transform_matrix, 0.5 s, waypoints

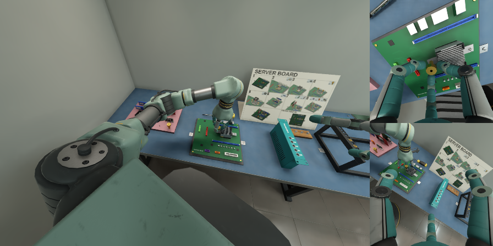R 456 -131 372, 60 54 -60, 60 -79 -11, 142, tips 0 -82 147, 71 41 147, -71 41 147. L 529 165 68, -1 0 -100, 57 -82 0, 27, tips 0 22 147, 19 -11 147, -19 -11 147. Base. Head 38 48. Camera 88 48 574, 52 41 -75, 61 -79 0
right matrix: 0.533 0.602 0.595 0.456 0.295 -0.791 0.536 -0.131 0.793 -0.110 -0.599 0.372; gripper: 0.142; thumb: 0.000 -0.082 0.147; index: 0.071 0.041 0.147; middle: -0.071 0.041 0.147
left matrix: 0.821 0.570 -0.011 0.529 0.570 -0.821 -0.004 0.165 -0.011 -0.003 -1.000 0.068; gripper: 0.027; thumb: 0.000 0.022 0.147; index: 0.019 -0.011 0.147; middle: -0.019 -0.011 0.147
base: 0.000 0.000 0.000
head: 0.659 0.841

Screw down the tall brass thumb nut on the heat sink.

right matrix: 0.532 0.602 0.596 0.456 0.295 -0.791 0.536 -0.131 0.794 -0.109 -0.598 0.372
left matrix: -0.260 0.966 -0.004 0.529 0.966 0.260 -0.002 0.165 -0.001 -0.004 -1.000 0.068
